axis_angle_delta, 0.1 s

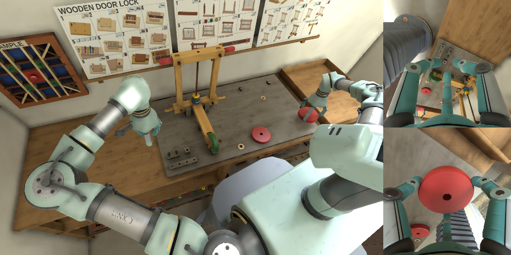R 354 -682 895, -10 1 -100, -98 18 10, 104, tips 0 -61 147, 52 29 146, -52 29 147. L 470 227 1165, 0 0 -100, 71 71 0, 28, tips 0 22 146, 19 -11 146, -19 -11 146. Base. Camera 69 275 1780, 49 -28 -83, -48 -88 2

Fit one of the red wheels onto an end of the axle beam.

right position: 0.2 -0.1 6.9; rotation: -0.86 0.00 -0.51 1.1; gripper: 8.9; thumb: 0.0 1.7 0.0; index: -2.4 -1.3 -0.2; middle: 2.3 -1.2 -0.2
left position: 0.0 0.0 0.0; rotation: -0.93 -0.35 0.10 0.1; gripper: 2.7; thumb: 0.0 0.0 0.0; index: 0.0 0.0 0.0; middle: 0.0 0.0 0.0
base: 0.0 0.0 0.0
